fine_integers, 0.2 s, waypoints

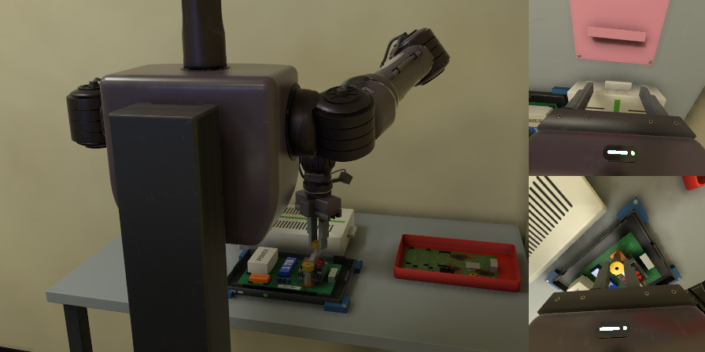R 434 -110 922, -1 0 -100, -56 -83 0, 24. L 620 144 923, 0 0 -100, 100 -1 0, 85. Base. Camera -855 -374 1503, 91 28 -30, 28 -96 -3
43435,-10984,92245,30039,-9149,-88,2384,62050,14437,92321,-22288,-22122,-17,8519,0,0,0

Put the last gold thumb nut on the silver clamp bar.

43382,-10997,92047,30046,-9147,-91,1938,62049,14437,92325,-22286,-22122,-20,8519,-5,-13,1
